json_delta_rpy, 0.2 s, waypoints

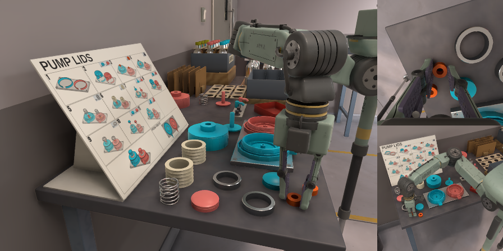R 536 373 24, 0 0 -100, 86 -51 0, 25. Base. Camera 712 797 315, 4 -94 -35, -100 -3 -2

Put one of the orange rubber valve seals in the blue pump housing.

{"arm": {"position": {"x": -0.2, "y": -3.0, "z": 21.0}, "grip": 0.20}, "base": {"forward": -0.1, "left": 0.1, "turn_left": 0.0}}
